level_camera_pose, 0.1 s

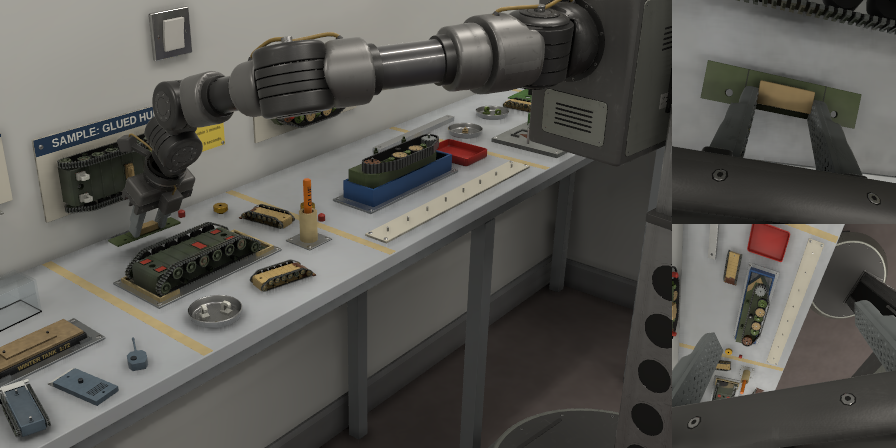R 292 187 1810, 0 100 0, 98 0 -20, 110. L -340 642 1397, -35 87 35, 71 0 71, 43. Base. Camera 694, -1 42 91, 100 2 0
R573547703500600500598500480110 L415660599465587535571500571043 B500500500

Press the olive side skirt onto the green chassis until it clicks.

L421655599460587530559500581033
